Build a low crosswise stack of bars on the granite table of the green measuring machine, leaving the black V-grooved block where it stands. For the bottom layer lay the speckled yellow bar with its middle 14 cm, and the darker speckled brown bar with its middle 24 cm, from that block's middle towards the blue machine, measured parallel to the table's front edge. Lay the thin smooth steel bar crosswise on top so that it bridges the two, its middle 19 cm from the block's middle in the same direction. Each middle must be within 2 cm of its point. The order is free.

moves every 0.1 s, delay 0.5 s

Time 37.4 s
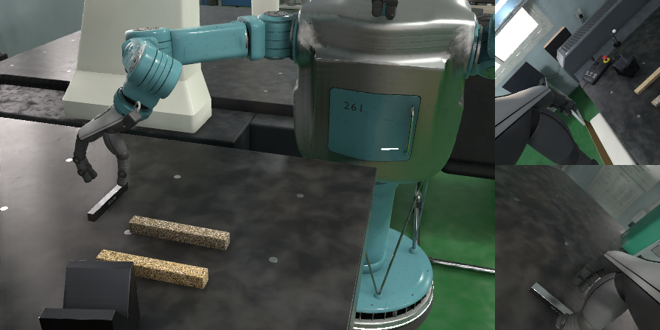C528 R435609447499600496404500529048t515515625i521578625m504578625e447571513 L545531430500600500529500596096t515512623i521394624m504394625e616518461

R500511500t500501500i500499500m500499500
Rt501509498i500493499m500496499
Rt501516496i500489497m500494498
Rt500500501i500500501m500499500
Rt500501500i500501500
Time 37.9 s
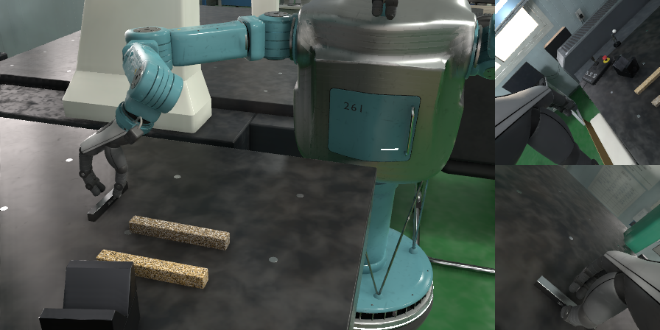C528 R435618447499600496404500529022t515528624i521565625m504566625e446572514 L545531430500600500529500596096t515512623i521394624m504394625e616518461

Rt501506498i500496498m500499500
R500501500t502517494i499488496m500494498
hold
R500501500
Rm500496499
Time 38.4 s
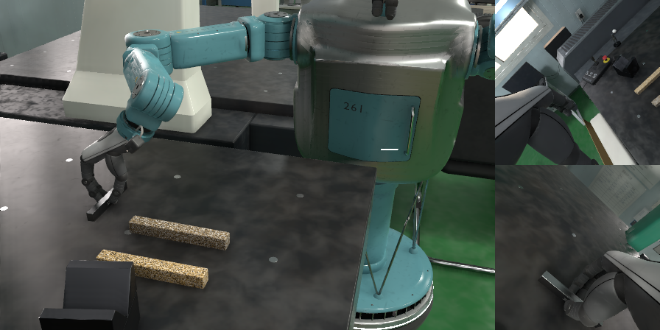C528 R435620447499600496404500529012t515534624i521561625m504562624e446573514 L545531430500600500529500596096t515512623i521394624m504394625e616518461

Ri500490497
Rt501514495m500496499
hold
hold
hold
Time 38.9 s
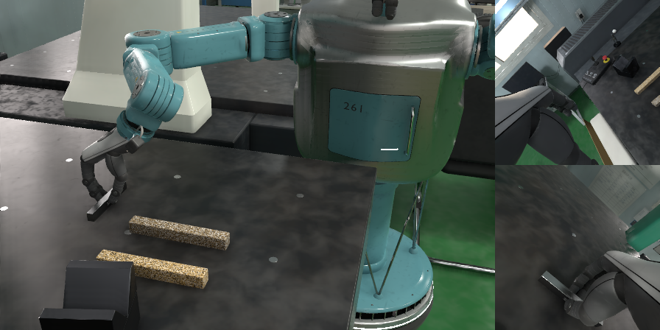C528 R435620447499600496404500529007t516537623i520559624m504560624e446573514 L545531430500600500529500596096t515512623i521394624m504394625e616518461

R500498500
R500491500
R500484500t501515495i499489496m500495498
R500481500e500486500
R500484500e501485499
R500491500e501492499
Re500498500
hold
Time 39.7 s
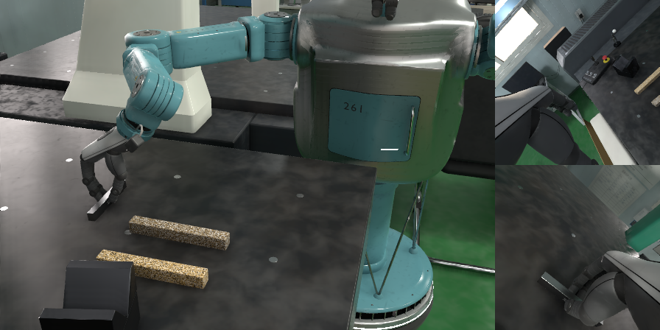C528 R434619447499600496404500529007t515537623i521559625m504560625e446573514 L545531430500600500529500596096t515512623i521394624m504394625e616518461

hold
R504492495e503493495
R509486489e507485489
R517484480e514479479
R524485472e522475470
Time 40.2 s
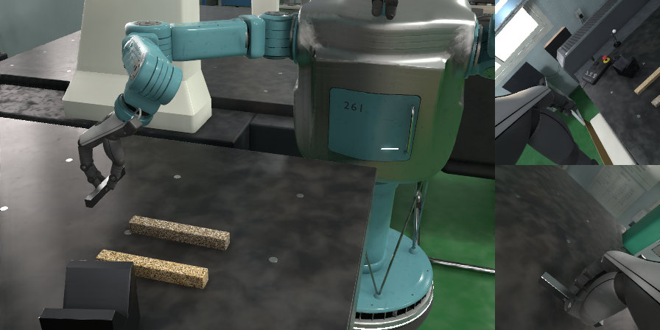C528 R435612447499600496404500529007t515537623i520559625m504560625e446568514 L545531430500600500529500596096t515512623i521394624m504394625e616518461

R529487464e530476464
R532490459e536485460
R534494457e540496460
R535498458e544503461
R532505462e546507463
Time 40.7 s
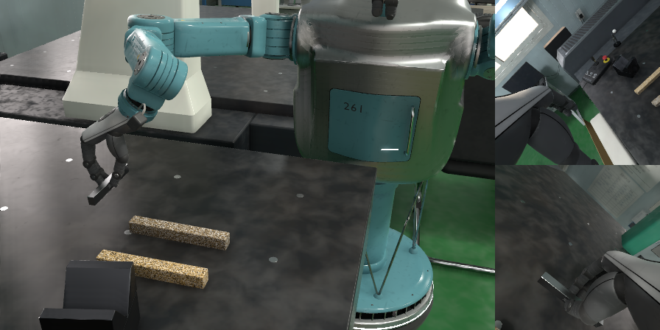C528 R440607441499600496404500529007t515537623i520559625m504560625e452560505 L545531430500600500529500596096t515512623i521394624m504394625e616518461

R528510466e546512469
R521516474e539514477
R514519482
R507517490
R503513496500500500500
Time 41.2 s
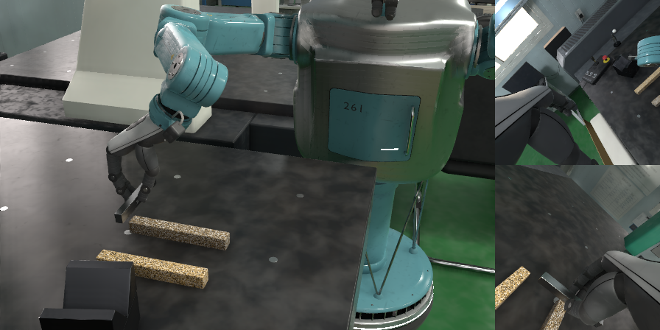C528 R456604421499600496404500529007t515537623i520559625m504560625e470557488 L545531430500600500529500596096t515512623i521394624m504394625e616518461

R500508499
R500504500
hold
hold
Rt501511496i500491497
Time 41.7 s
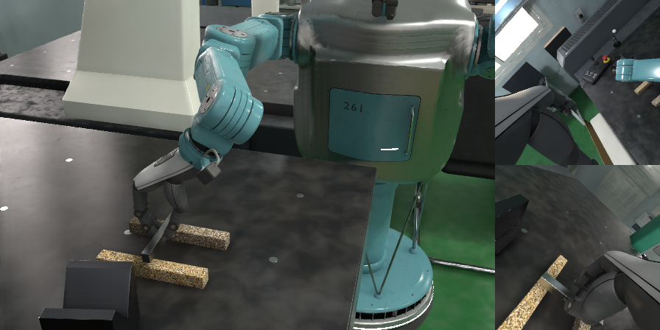C528 R466612409499600496404500529007t515537623i520559625m504560625e489564477 L545531430500600500529500596096t515512623i521394624m504394625e616518461

Rt500504499i500497499m500499500
Rt500499500i500501500m500501500
Rt500499500i500502500m500502500
Rt500499500i500502500m500502500
Rt500498500i500502500m500503500
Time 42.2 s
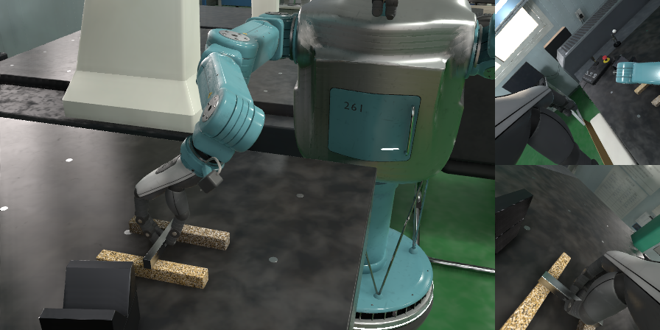C528 R466614409499600496404500529007t515537623i520558625m504560625e489565476 L545531430500600500529500596096t515512623i521394624m504394625e616518461

Rt500494500i500506500m500506500
Rt500487500i500511500m500511500
Rt500483501i500515501m500514501
hold
Ri500507500
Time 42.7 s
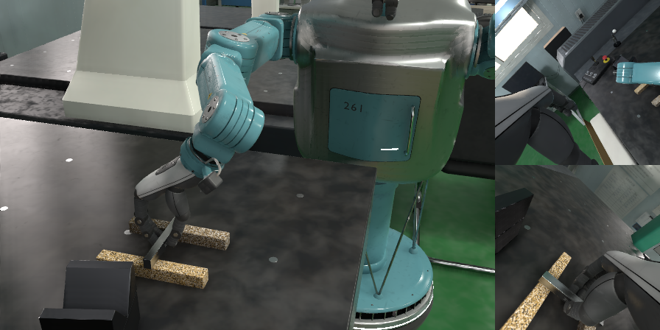C528 R466614409499600496404500529012t515535624i521561625m504562625e489565476 L545531430500600500529500596096t515512623i521394624m504394625e616518461

hold
hold
R500490501500499500500
R501480503500497500500
R502471509500493500500
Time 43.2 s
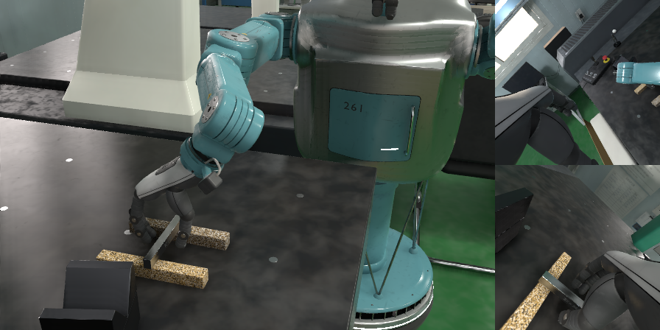C528 R466614409499600496404500529044t515517624i521577626m504577626e489565476 L545531430500600500529500596096t515512623i521394624m504394625e616518461

R503466515500488500500
R503466520500484500500e462473527
R505470523500482499500e464475530
R505475524500482499500
R505478523501482500500
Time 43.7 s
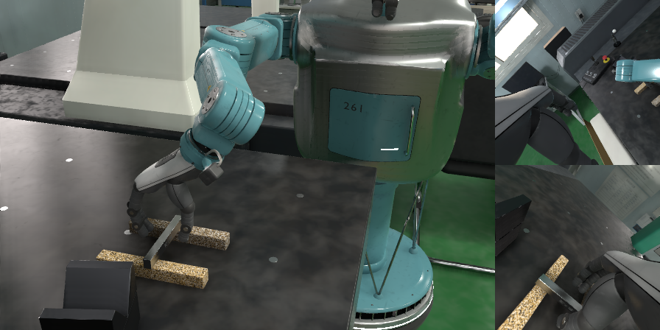C528 R466610409499600496404500527047t515516625i521578625m504578626e487563477 L545531430500600500529500596096t515512623i521394624m504394625e616518461

R504483520501484500500
R504487516501487499500
R503491512500490499500
R502493509500492500500
R501496505
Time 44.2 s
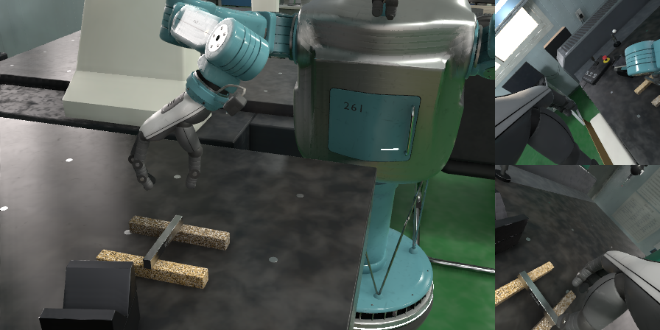C528 R468594420500600495400500499047t515516625i521578625m504578626e469550491 L545531430500600500529500596096t515512623i521394624m504394625e616518461

hold
hold
hold
hold
hold
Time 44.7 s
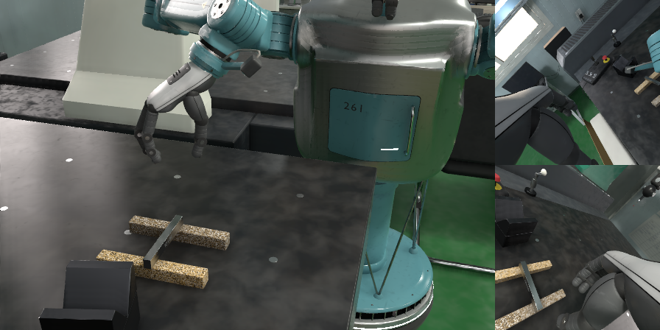C528 R470587428500600495403499475047t515516625i521578625m504578626e460547501 L545531430500600500529500596096t515512623i521394624m504394625e616518461

hold
hold
hold
hold
hold
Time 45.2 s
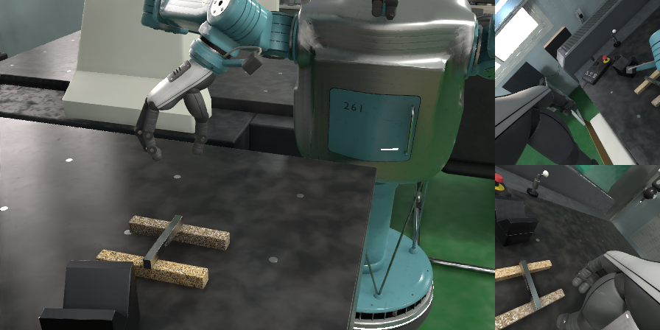C528 R470587428501600496403500475047t515516625i521578625m504578626e460547501 L545531430500600500529500596096t515512623i521394624m504394625e616518461

hold
hold
hold
hold
hold
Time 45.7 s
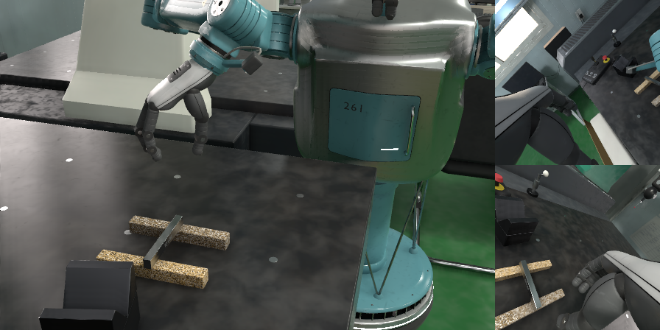C528 R470587428501600496403500475047t515516625i521578625m504578626e460547501 L545531430500600500529500596096t515512623i521394624m504394625e616518461

done
